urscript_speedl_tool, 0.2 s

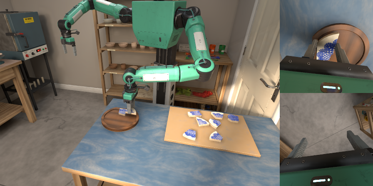R -551 372 1336, 0 100 0, 83 0 -56, 110. L -53 561 828, 0 100 0, -29 0 -96, 49. Base. Camera 611, 0 48 88, 100 1 0

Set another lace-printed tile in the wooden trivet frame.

speedl(in_tool([0.000, 0.000, 0.000, 0.00, 0.00, 0.00]), a=5) # right
rq_move(0) # right
speedl(in_tool([-0.007, 0.004, 0.015, 0.00, 0.00, 0.00]), a=5) # left
rq_move(155) # left
set_base([0.000, 0.000, 0.00])
